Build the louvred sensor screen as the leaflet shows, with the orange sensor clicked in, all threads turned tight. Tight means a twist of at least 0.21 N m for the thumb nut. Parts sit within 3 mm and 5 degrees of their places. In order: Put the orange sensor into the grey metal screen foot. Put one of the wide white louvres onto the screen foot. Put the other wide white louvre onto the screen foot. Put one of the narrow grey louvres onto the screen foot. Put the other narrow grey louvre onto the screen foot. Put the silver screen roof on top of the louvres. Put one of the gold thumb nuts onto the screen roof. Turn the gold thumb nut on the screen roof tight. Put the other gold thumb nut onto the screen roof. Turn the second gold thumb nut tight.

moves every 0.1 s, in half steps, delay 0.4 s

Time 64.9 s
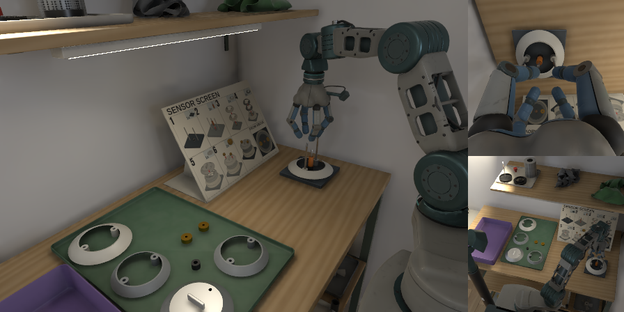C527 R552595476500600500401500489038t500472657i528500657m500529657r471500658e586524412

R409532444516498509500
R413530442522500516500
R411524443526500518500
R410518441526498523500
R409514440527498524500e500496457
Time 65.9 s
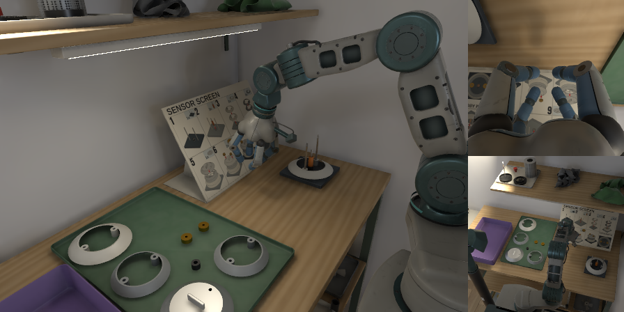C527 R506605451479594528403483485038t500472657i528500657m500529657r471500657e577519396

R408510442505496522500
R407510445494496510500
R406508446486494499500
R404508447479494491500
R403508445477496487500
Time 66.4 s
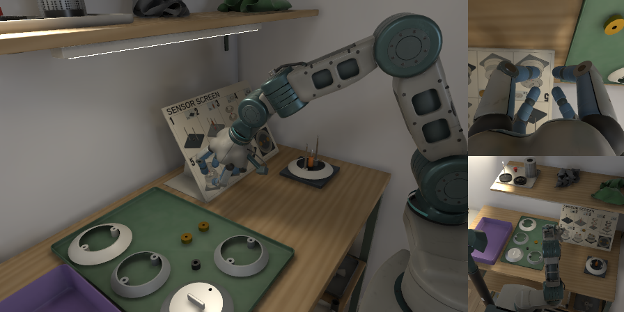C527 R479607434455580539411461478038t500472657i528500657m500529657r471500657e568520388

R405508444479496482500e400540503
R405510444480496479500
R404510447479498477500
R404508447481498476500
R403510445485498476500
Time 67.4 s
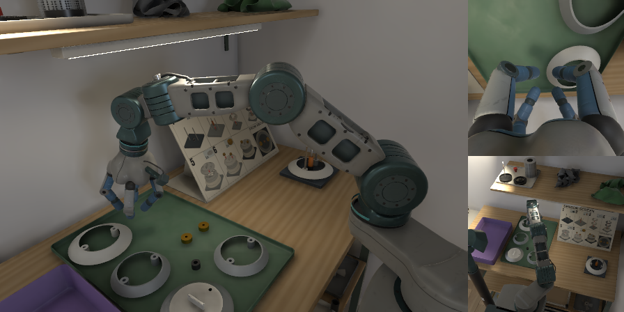C527 R429612404483598507403484483038t500472657i528500657m500529657r471500657e511543386

R481524490
hold
R499500503
hold
hold
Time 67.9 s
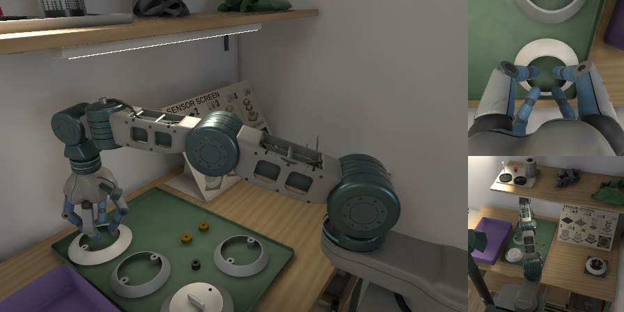C527 R416620396494600502401494484038t500472657i528500657m500529657r471500657e491559378

R496516502501500502500
R495530503500500504500
R495534503
R498528501
R500518500
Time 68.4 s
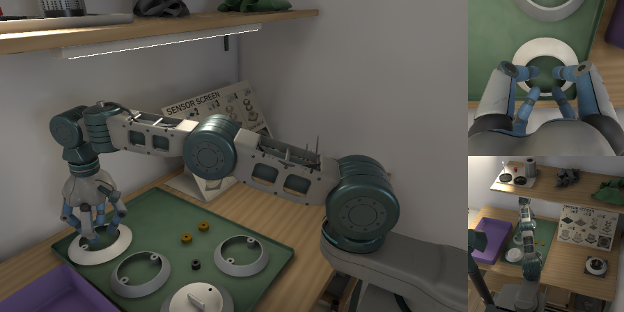C527 R415620396493600503402493484038t500472657i528500657m500529657r471500657e490560377

hold
hold
R500498500
Rt500494500i506500500m500506500r494500500
Rt500486500i514500500m500513500r487500500
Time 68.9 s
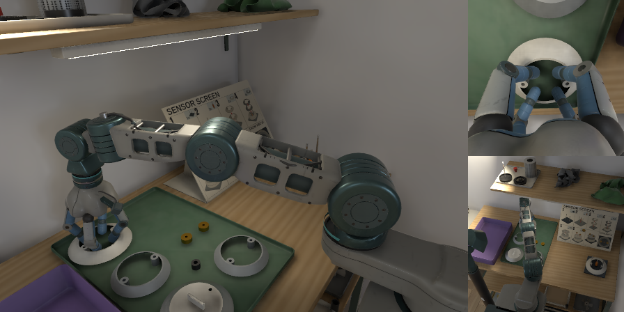C527 R414627396491600503402492484038t500472657i528500657m500529657r471500657e490562379

hold
Rm500508500r492500500
Rt500493501i507500501m500508501r492500501
Rt500493501i507500501m500508501r492500501
Rt500492502i508500502m500509502r491500501
Ri509500502m500510502r491500501
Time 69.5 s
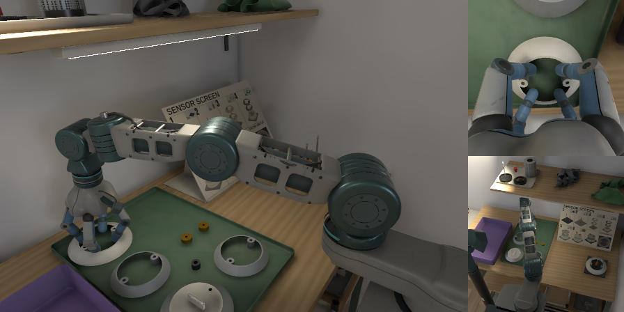C527 R414627396491600503402492484054t500463657i537500656m500536656r464500657e490562379

R502502499t500491501i510500502m500510502r490500501
R516484496i510500502m500511502e515482508
R532462492t500491501i511500502m500512502r489500502e536462513
R551440493t500491502i511500502m500512502r490500502
R563430498r489500502
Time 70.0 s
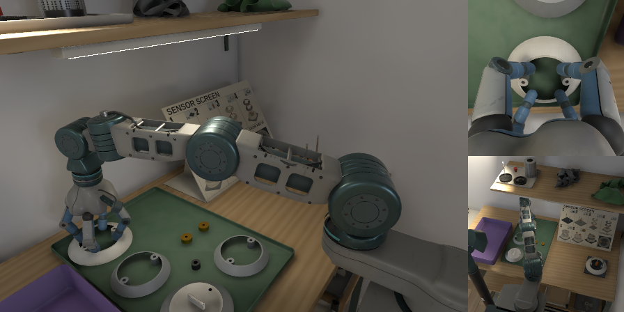C527 R414626396491600503402491484057t500461657i538500657m500538656r462500656e490561379

R577436513499500498500i512500502m500513502
R589446532i513500502m500514502r488500502
R595460547498502496500t500490502m500515502
R597472555i514500502r487500503
R595480560498500496500m500516502
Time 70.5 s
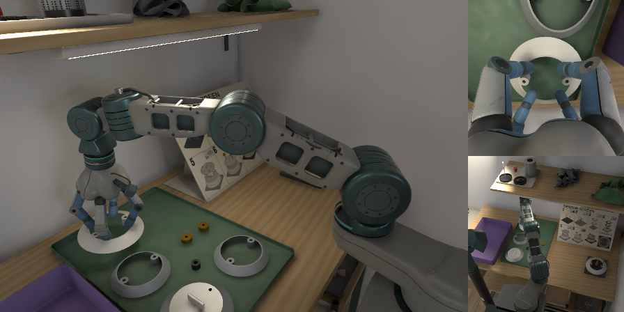C527 R428613396491600503402492484060t500460657i539500657m500539657r460500657e505546383

R596482562498500496500t500489501i515500502m500517502r486500502
R596484562i516500502m500518502
R594486561498502496500r485500502e575476530
R594486561t500488502i517500502m500519502e576482528
R595486563498500496500i518500502m500520502r484500502
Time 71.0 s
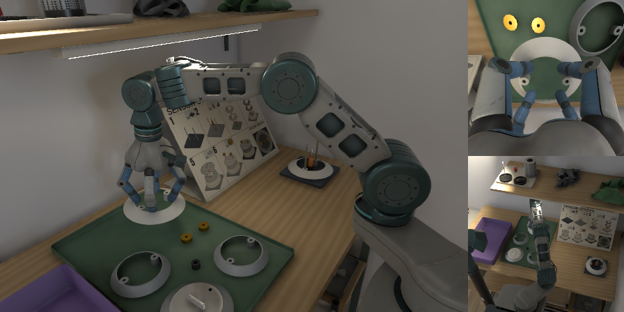C527 R453605410492600503401493485060t500460657i539500657m500539657r460500657e528533392

R595484563498500496500m500521502r483500502
R594484561498502496500t500487501i519500502
R594486561m500522502r482500502
R594486561500502496500i520500502m500523502
R594484561t500486502i521500502r481500502
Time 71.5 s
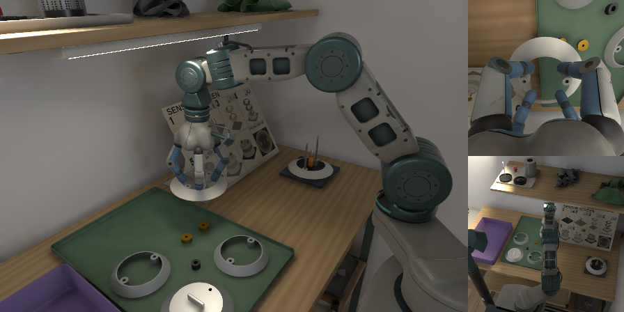C527 R478601427494600502401494485060t500460657i539500657m500539657r460500657e548526398

R594484561m500524502
R595486563499502498500i522500502m500525502r480500502
R594486561498502496500t500485502m500526502
R592486562i523500502r479500502
R594488561m500527502e548504518
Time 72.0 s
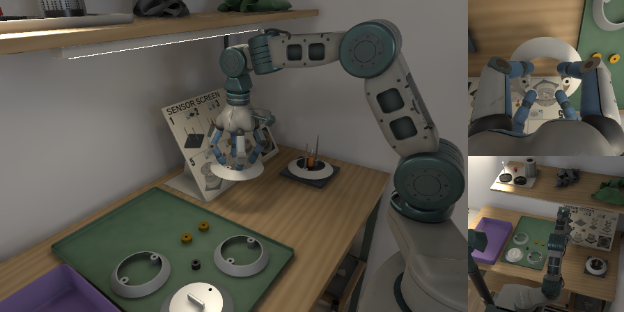C527 R501598441496600501401496486060t500459657i539500657m500539657r460500657e562523401

R594490561501502497500t500484502i524500502m500528502r478500502
R594492561i525500502
R592496562499502498500m500529502r477500502
R594500561498500496500t500483502i526500502m500530502
R590500559r476500502
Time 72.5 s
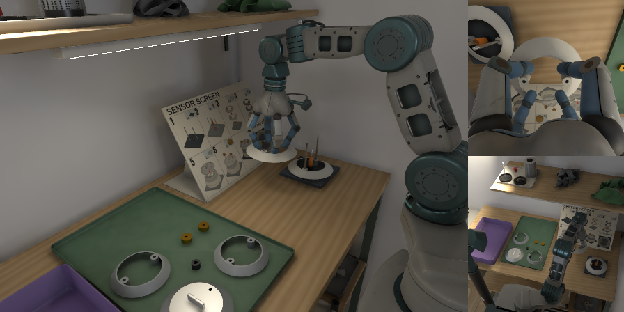C527 R526594458498600500401498487060t500459657i539500657m500539657r460500657e576521405

R579500551i527500502m500531501
R566500544502502499500t500482502m500532501r475500502
R553502535i528500502m500533501
R528500519i529500502r474500502
R510500506t500481502m500534501
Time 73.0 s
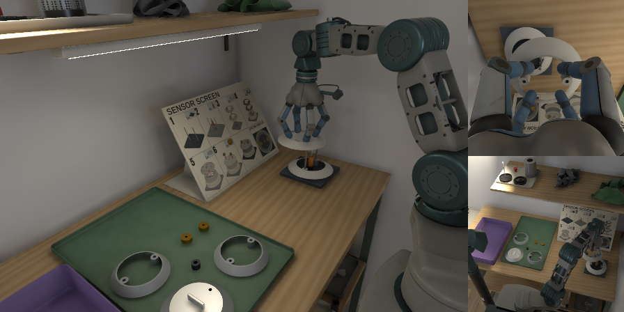C527 R553594475499600499401499488060t500459657i539500657m500539657r460500657e587523411

Ri530500502m500535501r473500502
Rm500536501
Ri531500501r472500501
R497500499t500480502m500537500
R496500500i532500501m500538500r471500501
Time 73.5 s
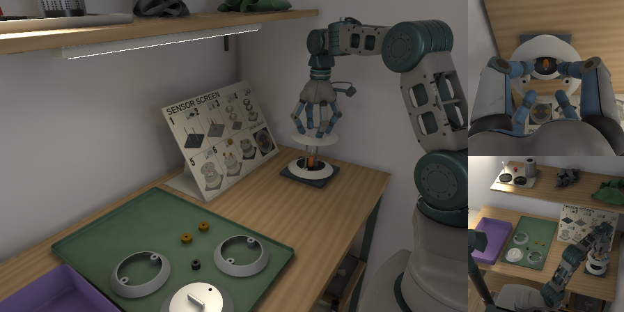C527 R560594480500600500401500489060t500459657i539500657m500539657r460500657e589524414

R496506502i533500501
R498510501t500479502m500539500r470500501
R500516500i534500501m500540500
R500522500r469500501
R500540500t500478502i535500501m500541500
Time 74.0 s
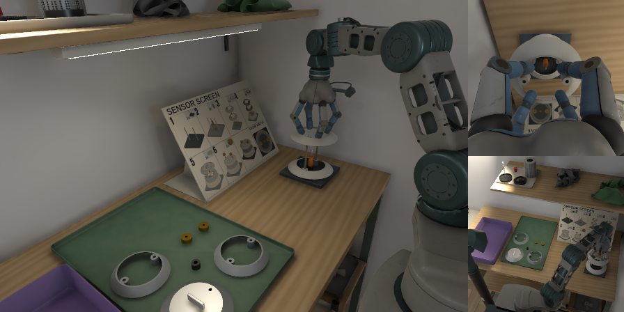C527 R560594480500600500401500489060t500459657i539500657m500539657r460500657e589524414

R500556500m500542500r468500501
R500572500i536500501m500543499e501516511
R500576500t500477502i537500501r467500501e500520513
R502564499m500544499e499516512
R499546498i538500500m500545499r466500501e499512507
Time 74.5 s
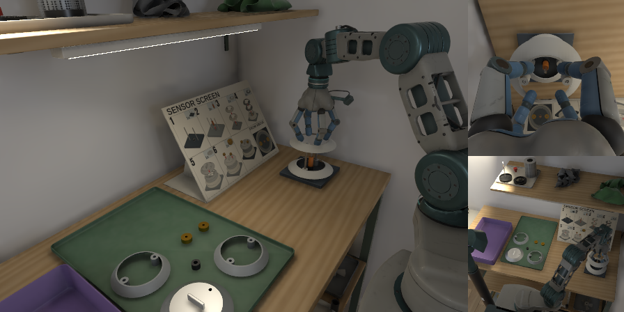C527 R560602480500600500401500489060t500459657i539500657m500539657r460500657e589525414

R500524500t500476502
Ri539500500m500546499r465500501
Rm500547498
Rt500475502i540500500r464500501
Rt500493502i515500503m500519503r487500503
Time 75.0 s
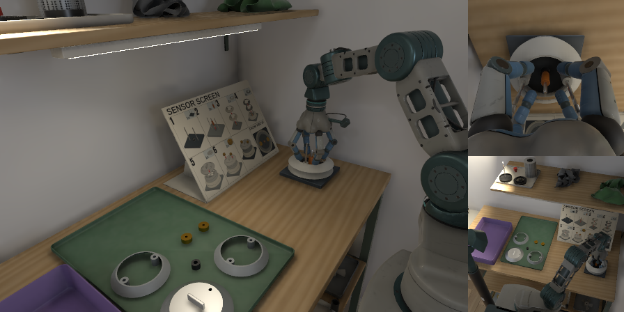C527 R560618480500600500401500489060t500459657i539500657m500539657r460500657e588530418

Rt500508501i494500502m500496502r506500502
Rt500511500i491500501m500492501r510500501
R499502498t500507498i490500497m500490497r510500497
Rt500519492i470500487m500469487r530500487
Rt500528486i458500475m500457475r542500475
Rt500500501i499500501m500500501r501500501
Rt500496503i502500502m500503503r500500501
Rt500489506i513500508m500516509r489500506
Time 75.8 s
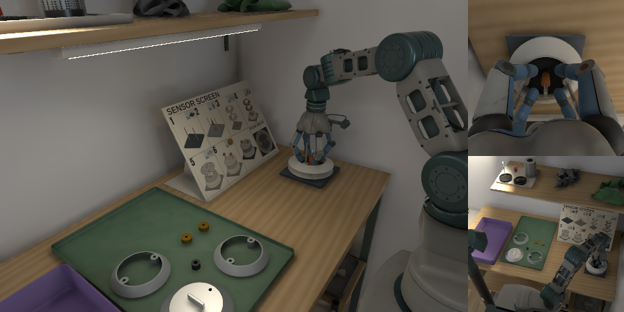C527 R560618480500600500401500489045t500468657i532500658m500533658r468500658e588530418

Rt500493504i514500507m500514507r486500507
Ri513500506r484500507
Rm500506502r492500503
Ri503500500r498500500
R500494500
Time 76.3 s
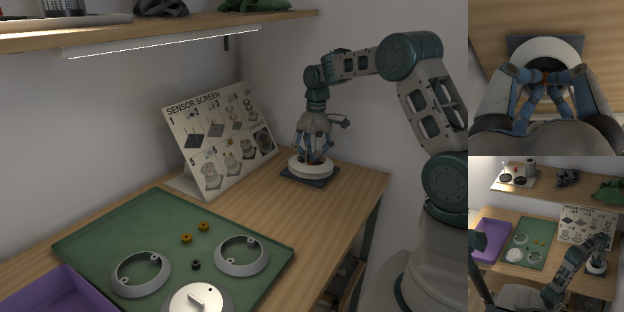C527 R560618480500600500401500489025t500476655i519500654m500520654r481500653e588530418

R500468500
R500440500
R500422500
R499420498
R493434490
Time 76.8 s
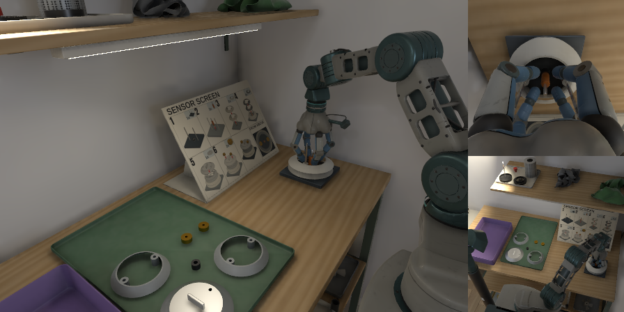C527 R560618480500600500401500489037t500472658i529500657m500528657r471500658e588529418

R487450480
R478468467503498501500
R469484451507498501500
R463494434518500504500
R456500421527500508500
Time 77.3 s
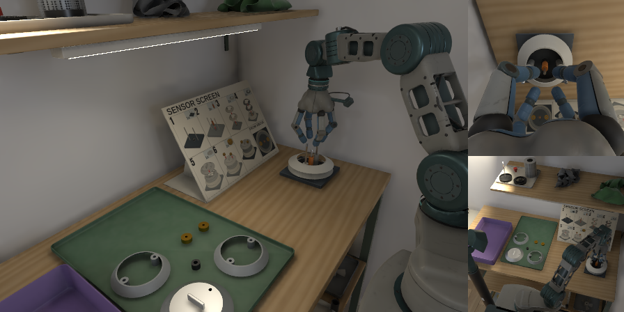C527 R559598478500600500401500489037t500472658i529500657m500528657r471500657e589524412

R452506414532500513500
R450510411530498514500
R447514408526498515500
R446518407522498516500
R446520407512498514500
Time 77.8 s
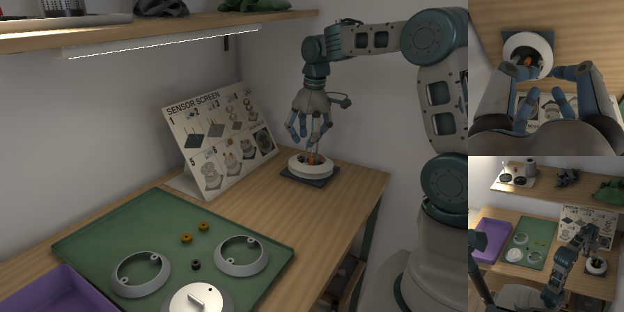C527 R549596463495599516401497488037t500472658i529500657m500528657r471500657e594516393

R444522407501498511500
R442522408488496504500
R442522408478496498500
R441522411473498492500
R441522411470498486500
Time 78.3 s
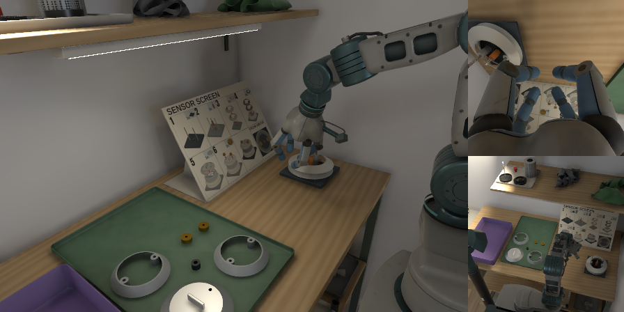C527 R536599441483592535402488485037t500472658i529500657m500528657r471500657e601513381

R440522409472498485500e432512513
R440522409475498484500e428518509
R445522409481498485500
R441526411484498488500
R445530418488498490500
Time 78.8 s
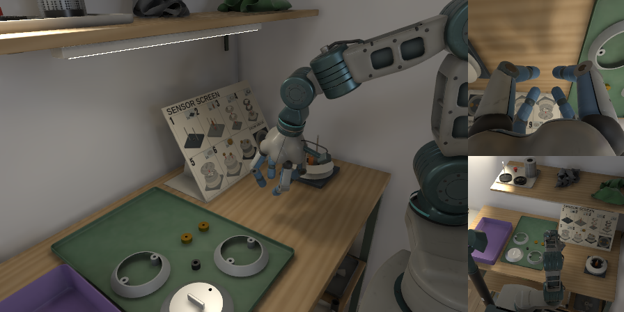C527 R520605417486597518402488486037t500472658i529500657m500528657r471500657e592513383

R455534429492498493500
R466540445
R477542465496500497500
R489526483
hold
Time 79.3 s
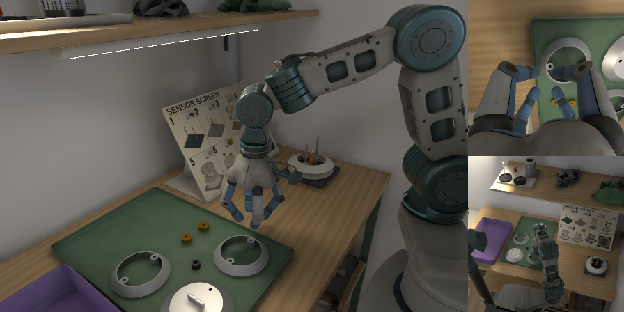C527 R504613391499600502401499485037t500472658i529500657m500528657r471500657e569518383

R500500500
hold
R500502500
R500514500
R500528500
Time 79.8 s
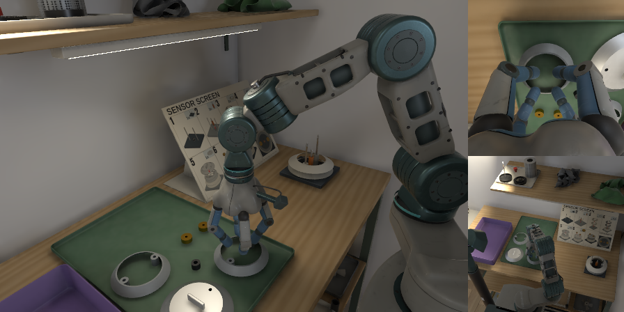C527 R500620384501600500401501486037t500472658i529500657m500528657r471500657e563520383

R500532500
R500526500
R502516499
hold
hold
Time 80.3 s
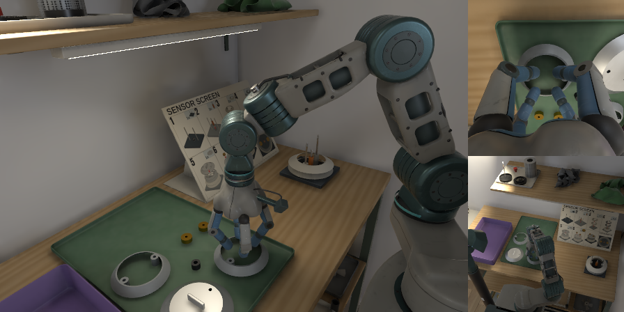C527 R500623384501600500401500485037t500472658i529500657m500528657r471500657e562520383

hold
Rt500488500i512500500m500512500r488500500
Rt500486500i513500500m500514500r487500500
hold
Ri505500500
Ri505500501m500505501r495500501
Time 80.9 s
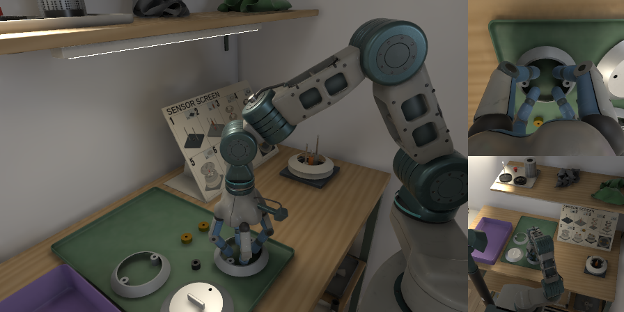C527 R500626384500600500401500485037t500472658i529500657m500528657r471500657e560521383

Rt500495500i505500501m500506501
Ri506500501m500507501r494500500
Rt500494501i507500502r494500501
R501488502m500508502r494500501
R501462502t500493502i508500502r493500502
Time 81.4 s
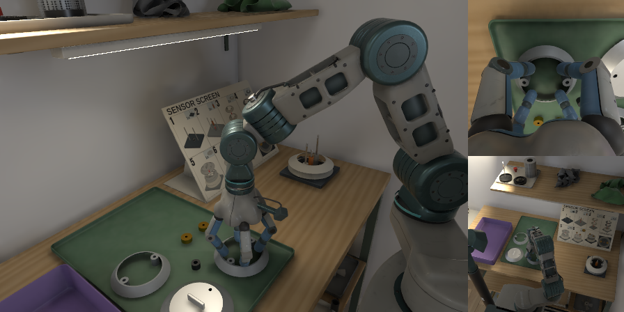C527 R500626384500600500401500485058t500461657i538500657m500538657r461500657e560521383

R505438509i509500502m500509502
R515424524t500492501r493500501
R527428547t500492501i510500501m500510501r492500501
R540440567t500491501i511500501
R550454582t500491502i511500502m500511502r491500502
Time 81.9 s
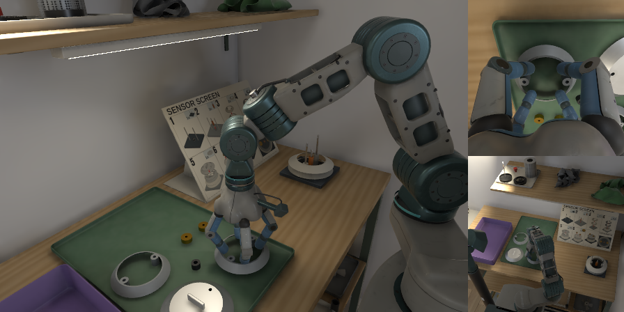C527 R501621384500600500401500485059t500461657i539500657m500539657r460500657e564519383

R556466588502502499500t500490502i512500502m500512502r491500501
R557476590i513500502r490500501
R558480592t500489502m500513502
R558480592i514500502r489500502
R556478593t500488502i515500502m500514502
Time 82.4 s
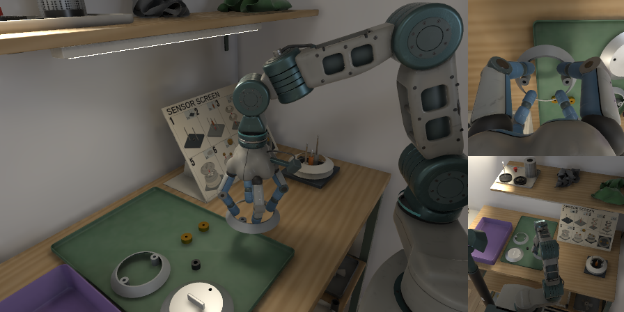C527 R510605400500600500401500486060t500460657i539500657m500539657r460500657e578515386

R556478593500502500500m500515502r488500502
R556480593t500487502i516500502e520510521
R557480590502502499500m500516502r487500502
R557482590t500486502i517500502m500517502
R555484591i518500502
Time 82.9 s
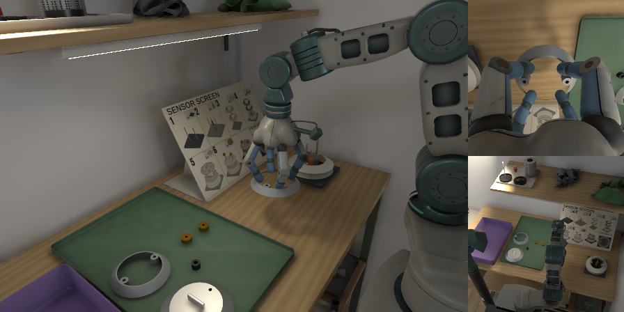C527 R524600422500600500401500486060t500460657i539500657m500539657r460500657e585515389

R556486593t500485502m500518502r486500502
R559490593502502499500i519500502
R557496594t500484502i520500502m500519502r485500502
R554500589m500520502
R550502582t500483502i521500502r484500502
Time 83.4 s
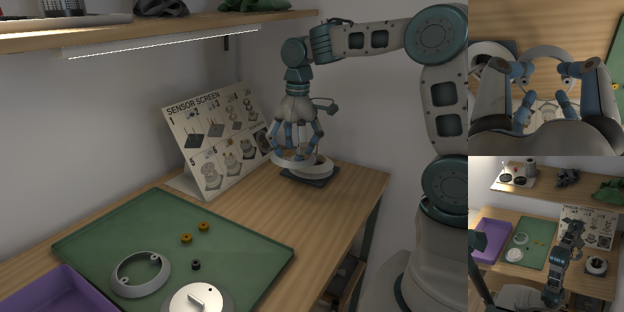C527 R539594447500600500401500487060t500460657i539500657m500539657r460500657e589517395

R545500571i522500502m500521502e502526546
R535500561t500482502m500522502r483500502
R524502541i523500502
R509502518t500481502i524500502m500523502r482500502
hold
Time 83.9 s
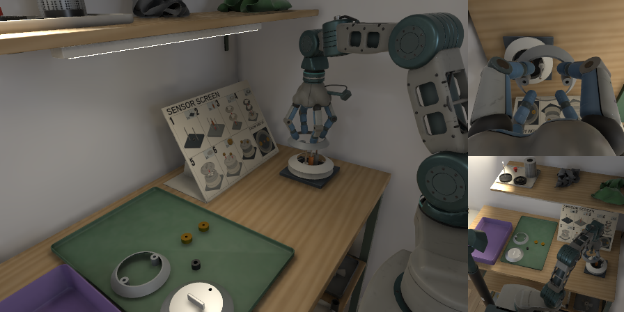C527 R556593472500600500401500488060t500460657i539500657m500539657r460500657e589523410

R499498498500502500500i525500502m500524502r481500502
Rt500480502m500525502
Ri526500502r480500502
Rt500479502i527500502m500526502
R500500500m500527502r479500502
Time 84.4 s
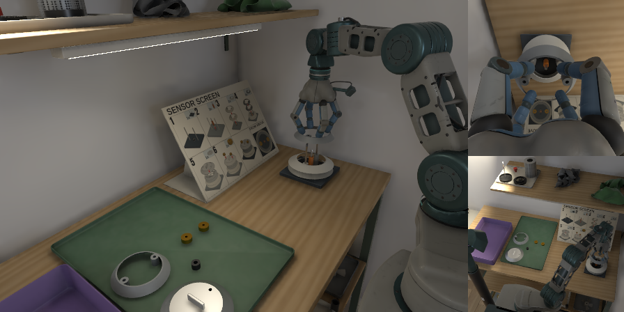C527 R560593479500600500401500488060t500460657i539500657m500539657r460500657e589525414

R498502501500498500500t500478502i528500502
R498506501i529500502m500528502r478500502
R500508500500498500500t500477502
R500512500i530500502m500529502r477500502
R500516500t500476502i531500502m500530502
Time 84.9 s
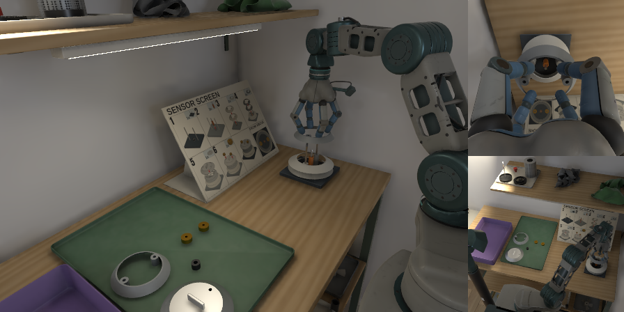C527 R560593480500600500401500489060t500460657i539500657m500539657r460500657e589525414

R500524500r476500502
R502536499t500475502i532500502m500531502
R502546499i533500502m500532502r475500502
R502556499t500474502
R500558500i534500502m500533502r474500502
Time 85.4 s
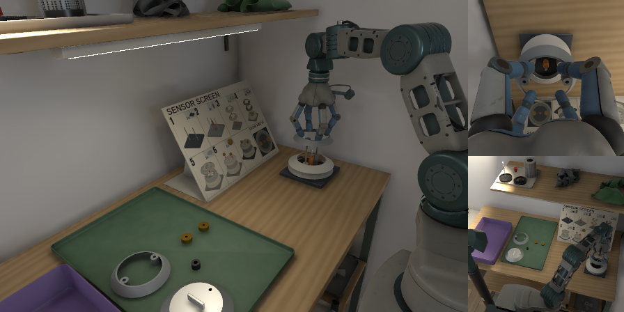C527 R560597480500600500401500487060t500460657i539500657m500539657r460500657e589526414

R502548499t500473502
R502532499i535500501m500534501
R502516499t500472502i536500501m500535501r473500502
hold
Ri537500501m500536501r472500502
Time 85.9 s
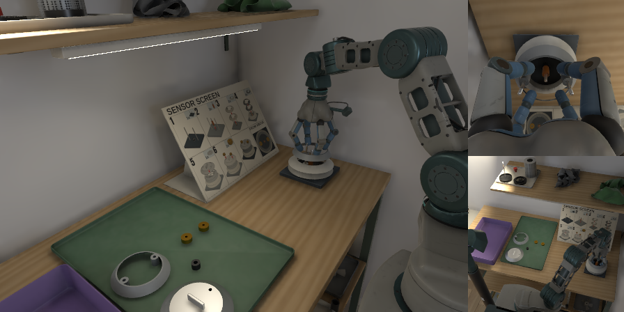C527 R560610480500600500401500487060t500460657i539500657m500539657r460500657e589528416

Rt500471502
Rt500494503i509500503m500509503r494500503
Rt500508501i494500501m500494501r508500501
Rt500503500i499500500m500499500r501500500
Rt500516494i477500492m500477492r523500492
Rt500527488i460500480m500460480r539500480
Rt500530484i455500472m500455473r544500473
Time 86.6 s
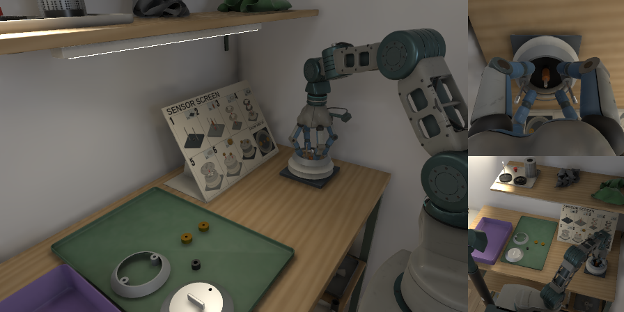C527 R560613480500600500401500488060t500460658i539500658m500539658r460500658e589528417

Rt500495503i505500504m500505504r495500504
Rt500484509i522500512m500521511r480500511
Rt500481511i526500513m500525512r477500512
Rt500493504i514500506m500514506r487500506
Rt500499501i503500501m500503501r497500501
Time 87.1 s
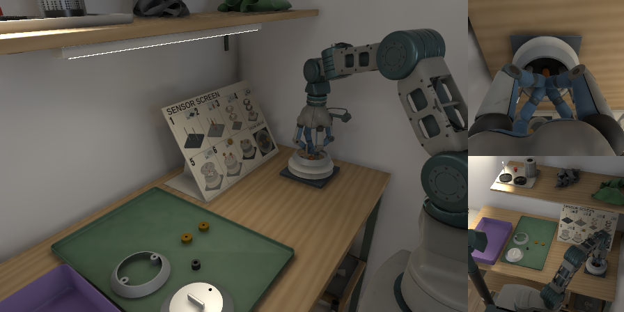C527 R560613480500600500401500487003t500488648i509500647m500510648r489500648e589528417

Ri498500499m500498499r502500499
Rm500497499
R500492500
R499466498
R497440499
R496430500i499500500
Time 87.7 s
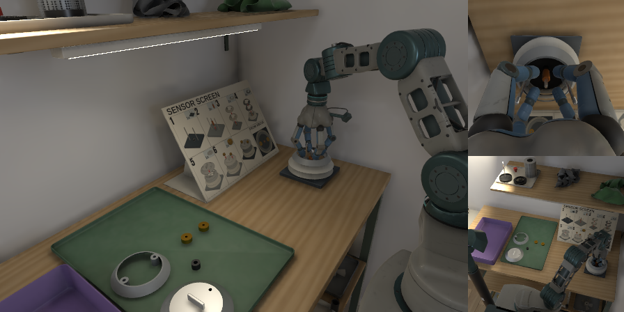C527 R560613480500600500401500487040t500471658i530500658m500530658r470500658e589528417

R492436498
R474452493
R455470488
R434486483
R421496479e463508499
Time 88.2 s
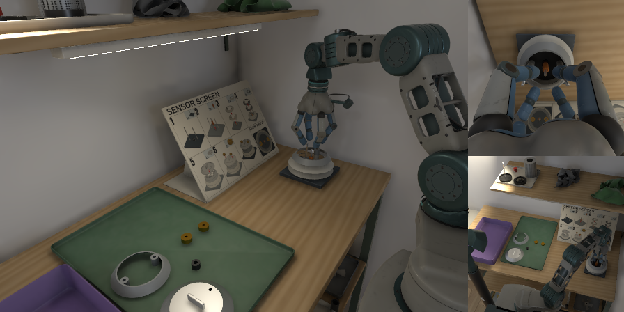C527 R559599480500600500401500487039t500471658i529500658m500529658r471500658e589525414

R410508466503498501500e461506491
R406518455506498503500e466498479
R413528438514500506500
R422532426522500511500
R429528418526500518500
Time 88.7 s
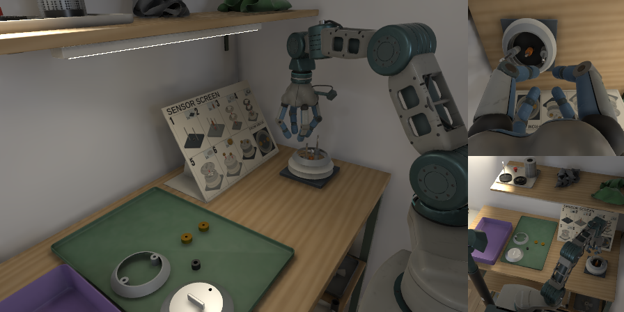C527 R544595475500600500401500487038t500471658i529500658m500529658r471500658e582525414

R432522414527498522500
R432516414527498524500
R432512414525498525500
R432510414523498526500
R429510413520496530500
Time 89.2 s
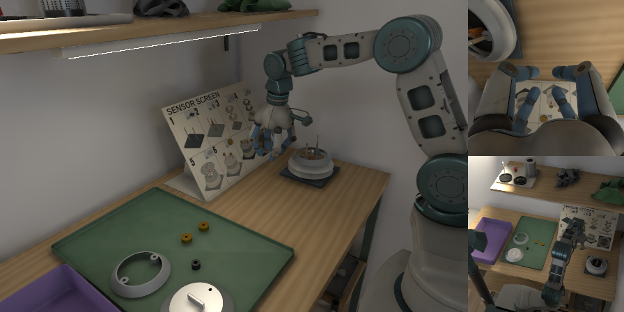C527 R520603456489597520401491486038t500471658i528500658m500529658r471500658e580520398

R429510413516496530500e501500463
R429510413508496528500e489506472
R428510416498494517500e474508482
R426510417488494507500
R425510418479494495500
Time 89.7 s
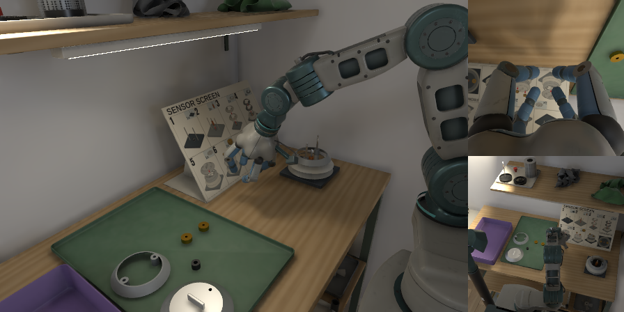C527 R502606435467587537406473480038t500471658i528500658m500529658r471500658e582516387

R425508418476496488500
R423510419474496482500
R422510417474496477500
R424508416477498474500
R425508418479498473500
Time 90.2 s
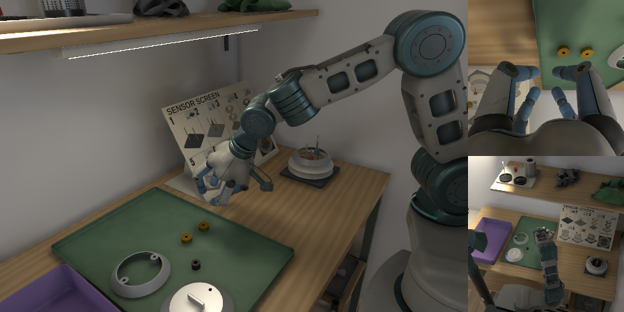C527 R482608413459587529409464480038t500471658i528500658m500529658r471500658e574519383

R422510417482498471500
R424514420485500472500e377552482
R430520424489500474500e390552477
R440526434491500480500e404548476
R455534449495498487500e425542479
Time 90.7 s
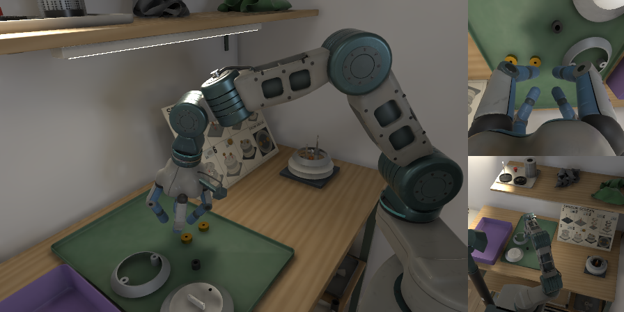C527 R461611388483598507403484484038t500471658i528500658m500529658r471500658e541527382

R469538467498498492500
R487524484
hold
hold
R501498502
